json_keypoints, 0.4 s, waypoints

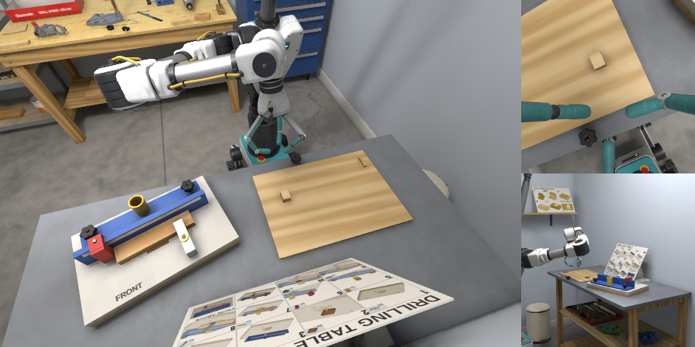R 521 -151 101, 24 3 -97, -84 -50 -22, 45, tips 0 -29 168, 25 14 167, -26 15 168. Base. Camera 963 -365 654, -57 20 -79, 36 93 -2
{"arm": {"points": [492.6, -153.9, 217.4, 548.7, -134.6, 108.1, 494.0, -167.0, 93.8], "thumb": [0.0, -28.6, 167.7], "index": [25.1, 14.1, 167.4], "middle": [-25.6, 14.9, 167.6]}, "base": [0.0, 0.0, 0.000]}

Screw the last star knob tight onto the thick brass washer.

{"arm": {"points": [488.9, -104.5, 186.9, 515.3, -73.5, 69.4, 482.9, -130.2, 65.4], "thumb": [0.0, -28.1, 167.7], "index": [24.7, 14.1, 167.3], "middle": [-25.6, 14.9, 167.8]}, "base": [-0.1, -0.3, 0.000]}
